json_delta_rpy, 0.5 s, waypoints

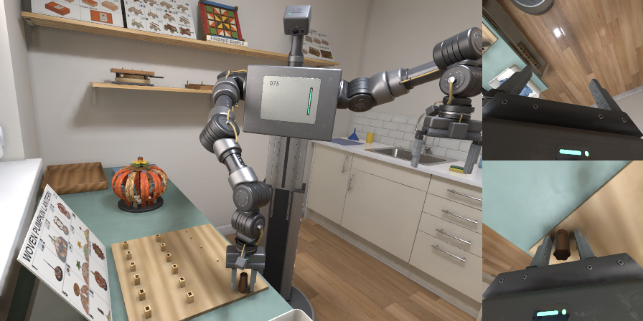R 537 -40 29, 0 0 -100, 30 -95 0, 44. L 432 430 443, 0 0 -100, 0 100 0, 110. Base. Camera 1223 94 598, -94 -23 -25, -25 96 7

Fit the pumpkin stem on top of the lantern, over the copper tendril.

{"right": {"position": {"x": -0.5, "y": -0.6, "z": -0.2}, "grip": 0.00}, "left": {"position": {"x": 0.0, "y": -0.1, "z": 0.0}, "rotation": {"roll": 0.0, "pitch": -0.1, "yaw": 0.0}}}
